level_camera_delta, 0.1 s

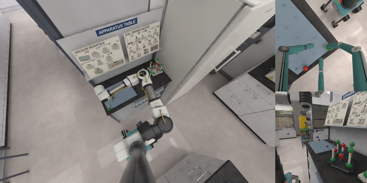R -304 957 331, 0 100 0, -65 0 -76, 50, tips 0 -32 200, 28 16 199, -27 16 199. Base. Camera 1106, 0 90 44, 100 0 0

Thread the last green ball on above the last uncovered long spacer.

R474541477500500501500t500500500i500500500m501499500 B500500500
